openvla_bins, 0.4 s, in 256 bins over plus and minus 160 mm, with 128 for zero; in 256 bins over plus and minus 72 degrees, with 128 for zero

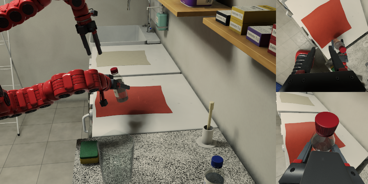R -77 -21 1279, 43 9 90, 90 0 -43, 55. L -197 -180 1264, 22 85 48, 91 0 -42, 47. Camera 688, 0 -89 -46

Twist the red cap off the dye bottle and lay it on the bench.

111 121 145 128 122 123 144 160 149 106 137 160 146 150
